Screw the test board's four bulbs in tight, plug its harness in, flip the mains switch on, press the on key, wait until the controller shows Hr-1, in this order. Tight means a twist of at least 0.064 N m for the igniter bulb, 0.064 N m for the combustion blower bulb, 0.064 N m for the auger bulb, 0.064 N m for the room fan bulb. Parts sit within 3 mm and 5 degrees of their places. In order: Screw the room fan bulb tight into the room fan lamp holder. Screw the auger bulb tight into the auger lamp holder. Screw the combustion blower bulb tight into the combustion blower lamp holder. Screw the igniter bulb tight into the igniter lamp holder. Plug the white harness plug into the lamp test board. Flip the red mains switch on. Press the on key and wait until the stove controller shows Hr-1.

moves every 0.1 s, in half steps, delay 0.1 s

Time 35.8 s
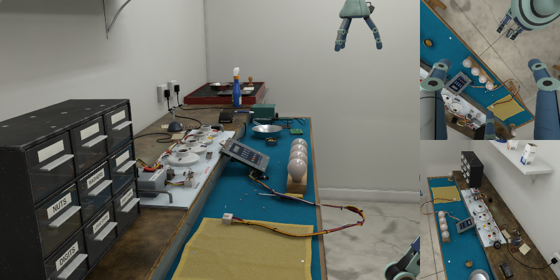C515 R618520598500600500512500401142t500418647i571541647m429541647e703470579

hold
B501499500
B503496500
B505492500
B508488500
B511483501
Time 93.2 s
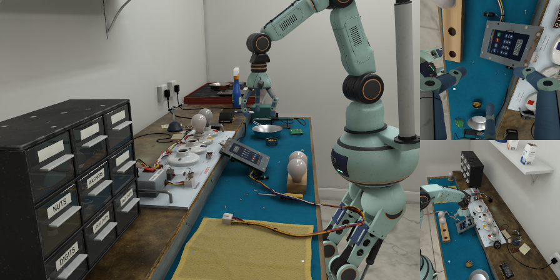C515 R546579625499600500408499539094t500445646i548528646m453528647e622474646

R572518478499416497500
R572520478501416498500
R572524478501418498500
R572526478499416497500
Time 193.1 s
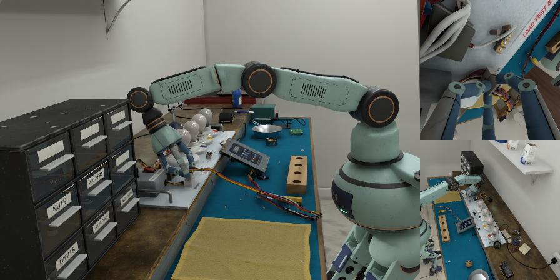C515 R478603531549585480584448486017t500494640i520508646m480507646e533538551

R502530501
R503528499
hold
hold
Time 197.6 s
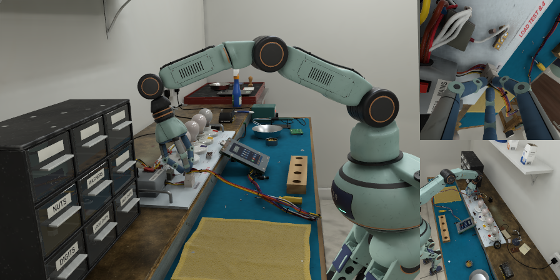C515 R478598530534593487592465483013t500486647i512507646m488507646e541520549

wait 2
R500502500
R500504500
R500508500
R500510500
R500512500
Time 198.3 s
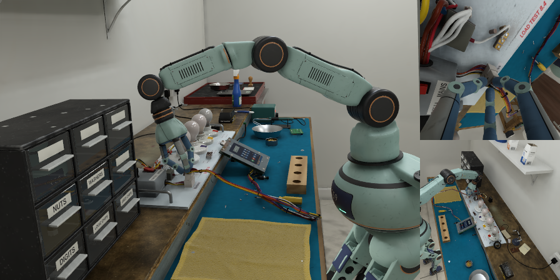C515 R478599530534593487592465483013t500486647i512507646m488507646e541520549

R501516498i501500501
R503520499
R503526497
R503530497i503499503
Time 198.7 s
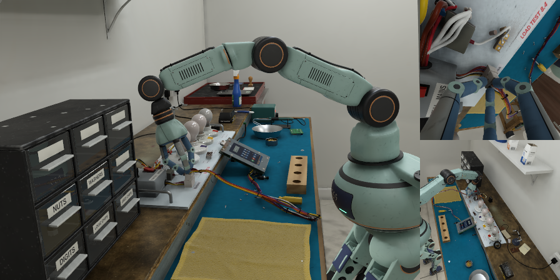C515 R478599531533593487592465483012t500486647i510508645m487507646e541520549

R504534495i504499503
R504536495m501500501
R504536495i505499504
Rm501500502
Ri506499505
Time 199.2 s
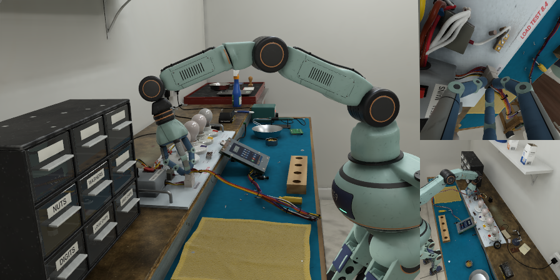C515 R478600531533593487592465483012t500486647i510507644m487507645e541520549

hold
Ri507500506m501501502
hold
Ri508500506
R504536495t500494500i515504506m496505502
R502526494t500483500i527510505m485511502
R499512496i530512505m482513502
R497488497501500503500i532513505m480512502
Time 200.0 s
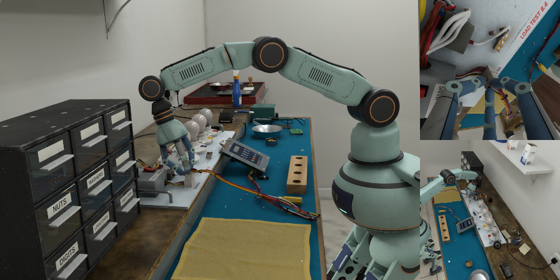C515 R478600530533593487592465483025t500475647i512508644m481512647e541521549

R493464502504502508500i531512504m494503499
R477444499507512519500i503502499m501498499
R459442496509522530500i490497498
R444450493513534540500i486496498
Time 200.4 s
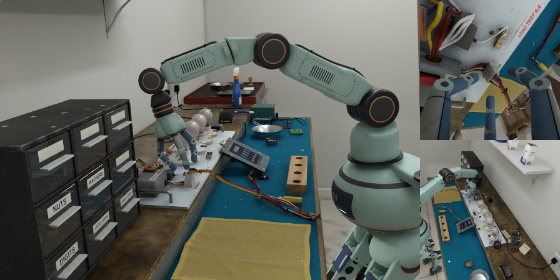C515 R475593530527596489593471479059t500469647i542520649m470518647e543516549

R434460490512544543500i490497498m502499499
R438474489508542542500
R449488490503534537500
R462494494502526528500
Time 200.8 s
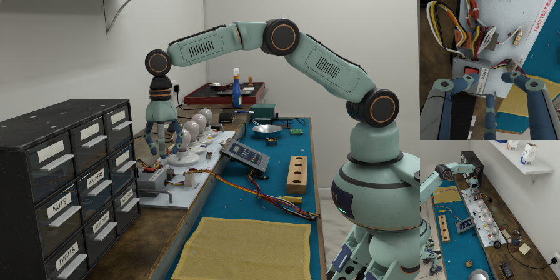C515 R460584528492600495586504449047t500469647i527516646m473516646e550506547

R478498497502516515500
R490500497500506508500
hold
R500500500500500500500
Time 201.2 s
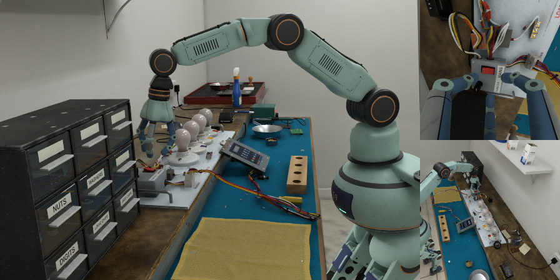C515 R455583528481598496579513441046t500469647i527516646m474516646e551505547

hold
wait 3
R502502501
hold
R500502500
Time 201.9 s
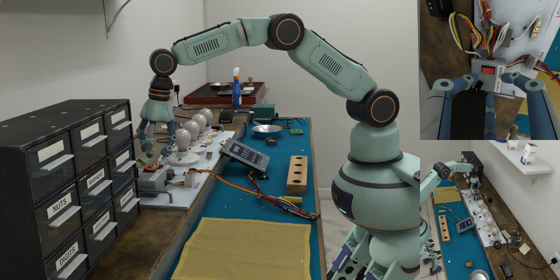C515 R456583528481598496579513441046t500469647i527516646m474516646e551505547

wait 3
Rt500504500i499500501m500499501
Rt500517502i495499503m504497503
Rt500538498i495500508m503498508
Rt500553488i489497507m509494507
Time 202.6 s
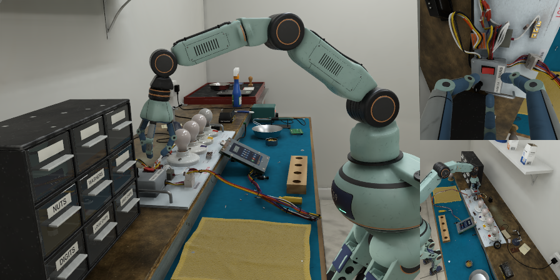C515 R456584528481598496579513441042t500474648i526516648m474515648e551505547

Rt500548482i489497505m509494505
hold
Rt500514490
Rt500503497i497498499m503498499
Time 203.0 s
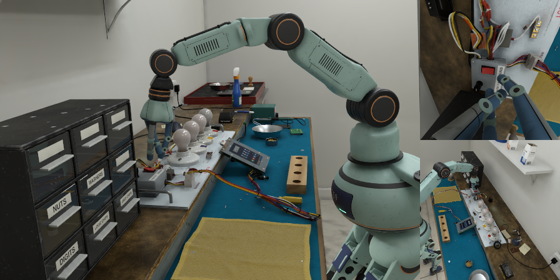C515 R456584528481598496579513441032t500529634i517514655m481510655e551505547

Rt500493505i494495491m507496491
Rt500479513i497495476m505498476
Rt500474514i503498460m499501460
Rt500475510i508501465m494504465
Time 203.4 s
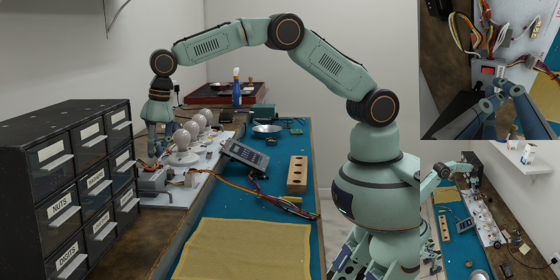C515 R456584528481598496579513441011t500521639i508506640m492504640e551505547

Rt500479509
Rt500487506i502503487m498504488
Rt500496502m498502495
hold
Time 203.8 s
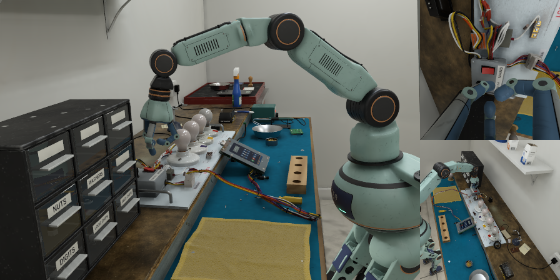C515 R456584528481598496579513441008t500501647i515509610m485509610e551505547

R497502501t500499500
R491508503
R479516506
R468526509
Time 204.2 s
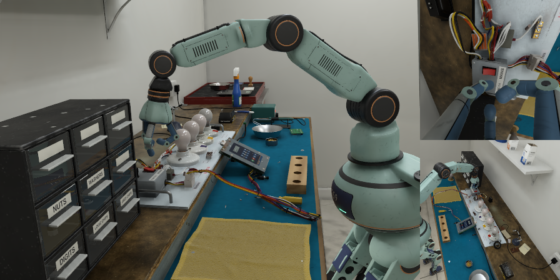C515 R454585528482598496579513441009t500500647i516509609m484509609e550506547

R470534509
R482538505
R491536501
R497532501
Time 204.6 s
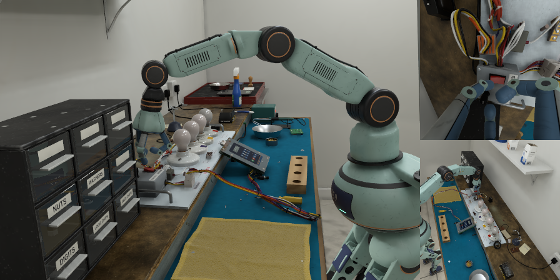C515 R449592530482598496579513441009t500500647i516509609m484509609e545513547

R500526500
R503532499
R501528498
Rt500497503
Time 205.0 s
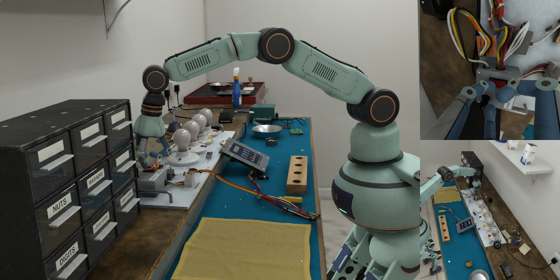C515 R448594530480598496579514441011t500503644i516509609m484509609e544514547

hold
Rt500496503
Rt500494504
hold
Rt500494505
R505520497t500493505
R506508495
R509486497t500492505
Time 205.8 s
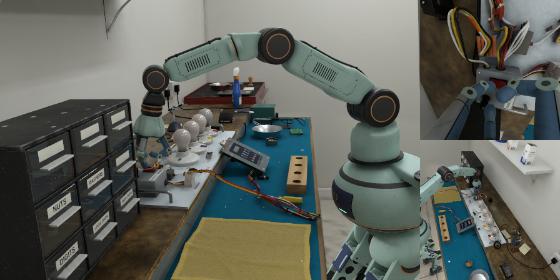C515 R449594530481598496579514441010t500502646i516509609m484509609e545514547

R513456500501502498500
R528440517500506500500t500499500
R556454543498512499500t500504498
R578476566499516497500t500505497
